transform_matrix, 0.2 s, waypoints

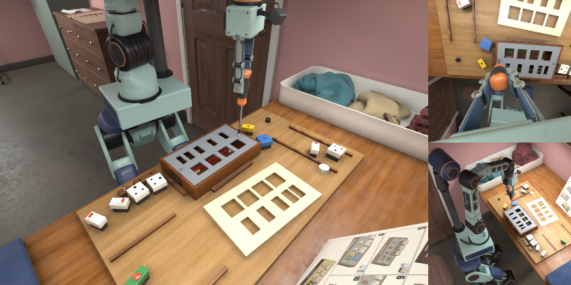R 355 179 1018, 0 0 -100, 45 -89 0, 30. Base. Camera 802 -225 1278, -65 45 -61, 58 82 -1
matrix: 0.892 0.452 -0.002 0.355 0.452 -0.892 0.000 0.179 -0.002 -0.001 -1.000 1.018; gripper: 0.030
base: 0.000 0.000 0.000

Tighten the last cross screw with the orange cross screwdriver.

matrix: 1.000 -0.025 -0.001 0.354 -0.025 -1.000 0.001 0.178 -0.001 -0.001 -1.000 1.016; gripper: 0.021
